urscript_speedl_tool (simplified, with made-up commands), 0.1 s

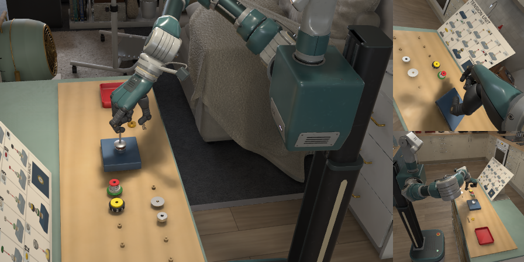R -113 742 1038, 0 100 0, -74 0 -68, 27, tips 16 18 107, 16 75 108, 6 44 74, -10 41 65, -22 40 58. Base. Camera 894, 4 58 81, 100 -7 0

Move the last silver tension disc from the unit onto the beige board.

speedl(in_tool([-0.159, -0.034, 0.022, 0.00, 0.00, 0.00]), a=5)
rq_move(184)
set_thumb([0.000, 0.000, 0.000])
set_index([0.000, 0.000, 0.000])
set_middle([0.000, 0.000, 0.000])
set_ring([0.000, 0.000, 0.000])
set_little([0.000, 0.000, 0.000])
set_base([0.000, 0.000, 0.00])
